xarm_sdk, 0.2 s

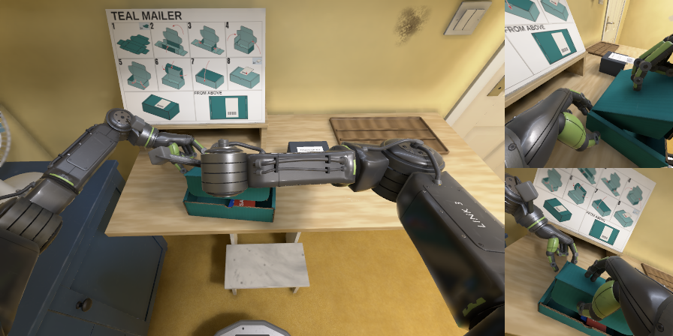R 447 91 985, 13 23 -96, 99 -11 11, 49, tips 15 15 124, 24 80 125, 6 79 125, -10 40 66, -21 39 60. L 538 164 911, -46 -46 -76, -71 70 1, 41, tips 15 -19 124, 24 -75 125, 6 -75 125, -10 -40 66, -22 -40 59. Base. Head 0 49. Camera 102 1 1410, 66 0 -75, 0 -100 0
right.set_servo_cartesian([447.0, 91.0, 984.8, 173.5, -14.2, 85.5])
right.set_gripper_position(433)
right.move_thumb(14.7, 15.5, 124.0)
right.move_index(24.0, 79.6, 125.1)
right.move_middle(5.9, 79.1, 124.8)
right.move_ring(-10.0, 40.4, 65.9)
right.move_little(-21.1, 39.3, 59.6)
left.set_servo_cartesian([538.4, 164.4, 911.1, 179.6, -40.4, -134.2])
left.set_gripper_position(360)
left.move_thumb(15.4, -19.0, 124.2)
left.move_index(24.3, -74.5, 125.0)
left.move_middle(6.4, -74.7, 125.2)
left.move_ring(-10.2, -40.1, 65.7)
left.move_little(-21.8, -39.5, 59.2)
base.move(0.0, 0.0, 0.0)
head.move(0.0, 48.6)

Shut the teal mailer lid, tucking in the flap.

right.set_servo_cartesian([454.7, 90.0, 980.6, 173.0, -14.2, 86.1])
right.set_gripper_position(320)
right.move_thumb(16.6, 21.6, 123.8)
right.move_index(24.0, 79.8, 125.1)
right.move_middle(5.9, 79.8, 124.8)
right.move_ring(-9.8, 40.5, 65.8)
right.move_little(-20.8, 39.3, 59.6)
left.set_servo_cartesian([536.8, 164.3, 910.4, 179.5, -40.5, -134.5])
left.set_gripper_position(339)
left.move_thumb(15.3, -19.2, 124.2)
left.move_index(24.5, -70.0, 124.4)
left.move_middle(6.3, -75.0, 125.3)
left.move_ring(-10.2, -40.0, 65.6)
left.move_little(-21.6, -39.6, 59.3)
base.move(0.0, 0.1, 0.0)
